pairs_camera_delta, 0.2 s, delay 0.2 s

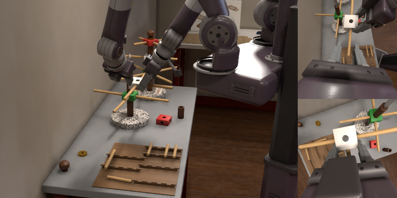R -18 -59 1491, -46 69 56, 33 -46 83, 57. L -86 -71 1364, 14 38 92, 91 31 -26, 34. Base. Camera 763, 1 -93 -38

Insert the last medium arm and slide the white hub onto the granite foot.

R: position x=+22 y=+2 z=-2 rotation rx=+16.5 ry=-1.3 rz=-16.0 grip=-10 | L: position x=-21 y=+89 z=+12 rotation rx=-0.6 ry=-2.9 rz=-4.9 grip=-10 | base forward=+0 left=+0 turn_left=+0.0
